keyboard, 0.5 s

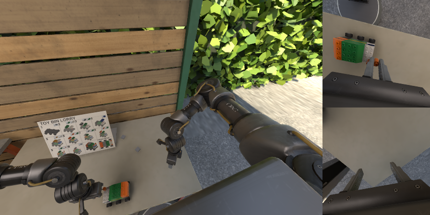R 63 665 247, 0 100 0, 27 0 96, 78. L -322 686 80, 0 100 0, -97 0 -24, 14. Base. Camera 816, 0 70 72, 100 0 0

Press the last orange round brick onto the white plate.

L> d18 f3 s12 e1 x7
